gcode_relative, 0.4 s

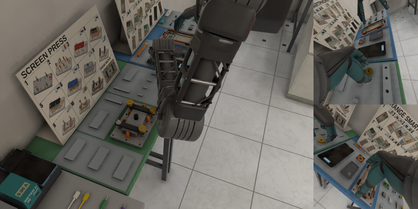R 158 -339 91, 0 0 -100, 100 0 0, 96, tips 15 -12 123, 21 106 124, 4 106 125, -13 107 122. L 237 -106 31, -1 0 -100, -33 94 0, 37, tips 15 -21 124, 23 -72 126, 7 -73 126, -10 -40 66. Base. Camera 83 781 801, 13 -67 -73, -98 -21 2

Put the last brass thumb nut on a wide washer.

T2 G91 G1 X-0.1 Y0.1 Z-9.5 A0.0 B0.0 C0.0 S36.3
